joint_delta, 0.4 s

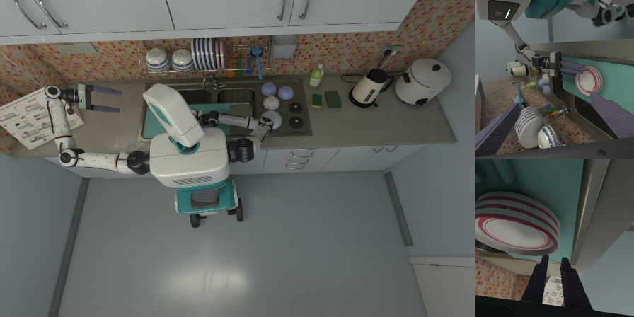R joints 50 33 -76 113 56 -40 0, 410 96 83, 21 79 -58, -96 26 0, 23. L joints 91 82 -65 79 147 -102 23, 402 362 398, 8 -86 -50, -5 50 -86, 128. Torso joints 366. Base. Camera -392 -174 1350, 39 -3 -92, -12 -99 -2

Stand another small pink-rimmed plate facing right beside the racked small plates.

R480483487464484526484500 B500500500
